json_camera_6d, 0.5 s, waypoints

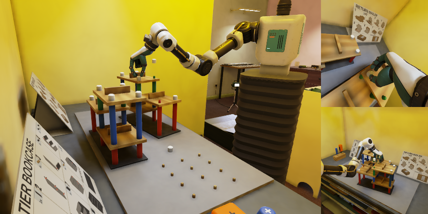R -108 -163 1070, 0 96 30, -93 -11 35, 17, tips 15 32 124, 24 64 125, 7 65 125, -9 40 65, -21 39 59. Base. Camera 450, 1 -96 -30
{"arm": {"position": [-0.108, -0.163, 1.070], "rotation": [-0.364, 0.275, -0.890, -0.932, -0.112, 0.346], "gripper": 0.017, "thumb": [0.015, 0.032, 0.124], "index": [0.024, 0.064, 0.125], "middle": [0.007, 0.065, 0.125], "ring": [-0.009, 0.040, 0.065], "little": [-0.021, 0.039, 0.059]}, "base": [0.000, 0.000, 0.000]}

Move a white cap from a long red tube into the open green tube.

{"arm": {"position": [-0.107, -0.161, 1.070], "rotation": [-0.364, 0.275, -0.890, -0.931, -0.113, 0.346], "gripper": 0.024, "thumb": [0.015, 0.027, 0.124], "index": [0.023, 0.066, 0.125], "middle": [0.007, 0.067, 0.125], "ring": [-0.009, 0.040, 0.065], "little": [-0.021, 0.039, 0.059]}, "base": [0.000, 0.000, 0.000]}
